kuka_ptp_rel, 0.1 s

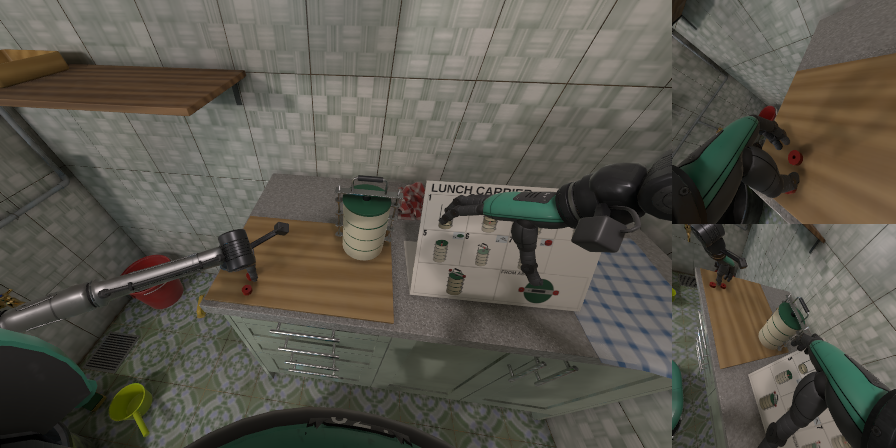R joints 138 80 -139 133 -90 48 -172, 376 -198 1182, 0 0 -100, 73 68 0, 96, tips 15 -33 109, 21 126 110, 3 127 111, -13 127 108, -30 122 87. L joints 28 59 -57 114 18 -86 102, 417 294 961, 1 -2 -100, -67 -74 1, 43, tips 15 -18 124, 24 -76 125, 6 -76 125, -10 -40 66, -21 -39 60. Torso joints 445. Base. Head 8 45. Camera 81 12 1507, 70 10 -71, 14 -99 0

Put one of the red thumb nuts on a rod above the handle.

L: GRIP(44.1)
